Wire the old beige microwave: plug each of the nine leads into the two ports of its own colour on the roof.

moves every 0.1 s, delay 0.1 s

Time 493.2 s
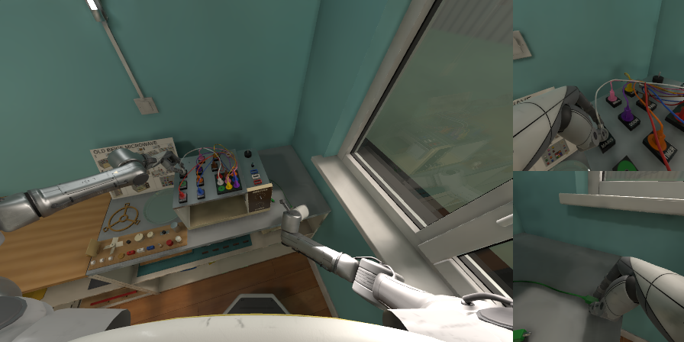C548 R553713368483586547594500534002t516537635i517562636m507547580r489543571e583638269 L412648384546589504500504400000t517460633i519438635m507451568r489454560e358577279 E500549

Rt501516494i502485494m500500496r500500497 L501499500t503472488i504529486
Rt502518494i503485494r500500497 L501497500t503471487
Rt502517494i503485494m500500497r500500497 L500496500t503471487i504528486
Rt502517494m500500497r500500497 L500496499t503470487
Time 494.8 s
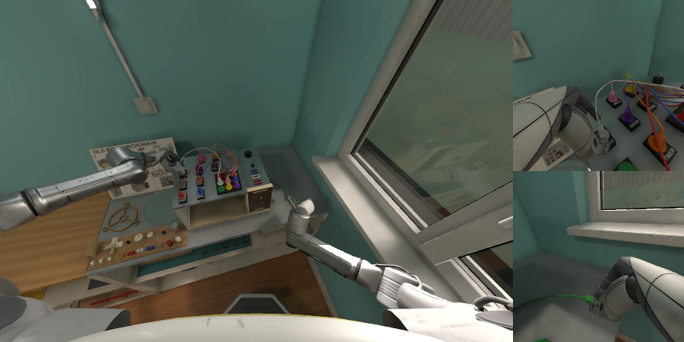C549 R552686364475578558591499542001t517538634i517561636m507549568r489546560e600634261 L412646384545589503500504400022t514476634i516422635m507453580r489457571e358575277 E500549

R495445497513492504500t501517494i503483493e523491492 L502473499
R495445497513492504500t502517494e522490494 L504468499
R496445498513492504500t501517494e521489496 L507470500500501500500
R498446499513493504500t502517494e519488498 L513476502500502500500
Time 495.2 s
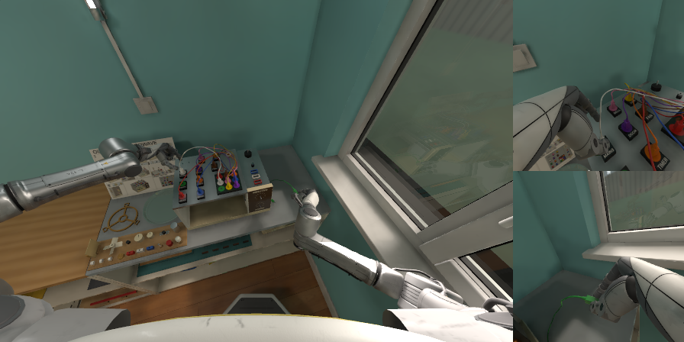C549 R549662363464565567586495551000t517538634i517561635m507549568r489546560e609630258 L413635384545589503500503400022t514476634i516423636m507453580r489457572e356569277 E500549

R499446501512493504500t502517494e518488501 L519483504500504500500
R499446503511493504500t501517494e517487505 L524489505500504500500
R500446505510494503500t501517494e516487508 L527491505500504500500
R499449511509494503500t501517494e511487513 L527492505500504500500
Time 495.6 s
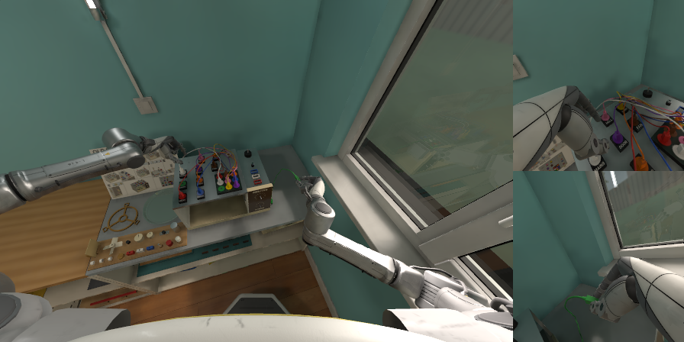C549 R548639365454552572581491558000t517538634i517561635m507549568r489546560e616625259 L422629386545589501494503400022t514476634i516423636m507453580r489457572e358568282 E500549

R495457520508495502500t501517494e504490521 L527492505500505500500
R492465530506497502500t501514496i502486495e496491530 L526492505500505500500e511499518
R490472540504498502500t500509497i501492497e489492538 L527493505499504499500
R488475546503498501500t500508498e485491541 L526492506499504499500
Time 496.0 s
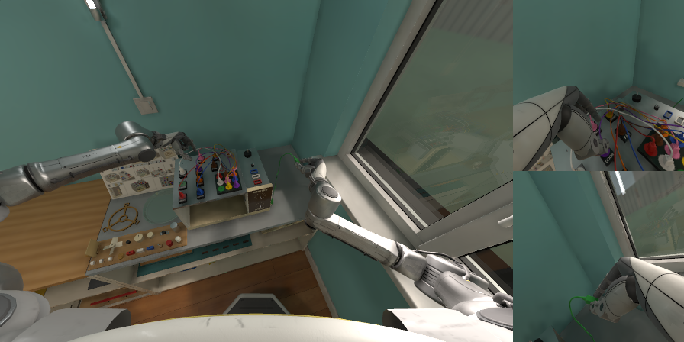C549 R544623378449544574578488561001t516538634i517561635m507549568r489546560e616621270 L433626389546589497488503401022t514476634i516423636m507453580r489457572e362568289 E500549

R488476547503498501500t501510497i502490497e483490542 L527492505500504500500
R488474543503499501500t501512496i502488496e483488539 L526491505500504500500
R489470533502499501500t501514495i502487495e486487535 L527492504500504500500
R490463520502499500500t501515495i502485494e491485530 L526491504500504500500
